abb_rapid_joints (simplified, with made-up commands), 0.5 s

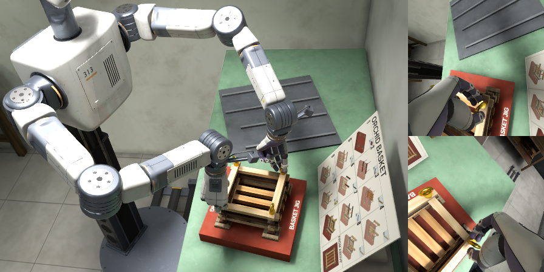R joints 80 21 -98 88 -103 87 -44, 524 -49 175, -23 41 -88, 31 -83 -47, 18, tips 15 30 124, 24 63 126, 6 64 125, -10 40 66, -21 39 59. L joints 93 16 -122 61 -67 73 6, 636 128 174, 37 -30 -88, 76 -45 47, 18, tips 15 -30 125, 24 -64 125, 7 -63 126, -10 -40 66, -21 -39 60. Torso joints 843. Base. Camera 968 -679 1198, -43 57 -70, 86 49 -12
T_ROB_R: MoveAbsJ [80.1,21.3,-98.0,87.8,-102.5,87.5,-44.0], v10, fine, tool0;
T_ROB_R: g_MoveTo 18.2;
T_ROB_R: Set_thumb [15.0,30.2,123.9];
T_ROB_R: Set_index [23.9,63.2,125.7];
T_ROB_R: Set_middle [6.4,63.6,125.0];
T_ROB_R: Set_ring [-9.8,40.2,66.0];
T_ROB_R: Set_little [-21.3,38.9,59.2];
T_ROB_L: MoveAbsJ [92.6,15.8,-121.7,61.3,-66.8,73.1,6.1], v10, fine, tool0;
T_ROB_L: g_MoveTo 18.0;
T_ROB_L: Set_thumb [15.0,-30.5,124.6];
T_ROB_L: Set_index [24.1,-63.6,125.1];
T_ROB_L: Set_middle [6.5,-63.4,125.5];
T_ROB_L: Set_ring [-9.9,-40.2,66.0];
T_ROB_L: Set_little [-20.9,-38.6,59.9];
Set_torso [842.9];
Set_base [0.0,0.0,0.0];

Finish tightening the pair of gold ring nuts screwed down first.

T_ROB_R: MoveAbsJ [78.3,21.7,-95.4,88.0,-100.0,89.9,-19.0], v30, fine, tool0;
T_ROB_R: g_MoveTo 0.0;
T_ROB_R: Set_thumb [15.4,38.9,122.4];
T_ROB_R: Set_index [23.0,56.2,124.3];
T_ROB_R: Set_middle [6.5,57.6,124.0];
T_ROB_R: Set_ring [-9.9,40.2,65.0];
T_ROB_R: Set_little [-21.2,38.9,58.2];
T_ROB_L: MoveAbsJ [92.5,16.4,-121.3,62.0,-70.7,74.1,-12.3], v10, fine, tool0;
T_ROB_L: g_MoveTo 0.0;
T_ROB_L: Set_thumb [15.6,-43.4,121.9];
T_ROB_L: Set_index [23.3,-56.2,124.2];
T_ROB_L: Set_middle [6.0,-55.0,123.6];
T_ROB_L: Set_ring [-10.0,-40.2,64.5];
T_ROB_L: Set_little [-20.9,-39.1,58.4];
Set_base [0.0,0.1,0.0];
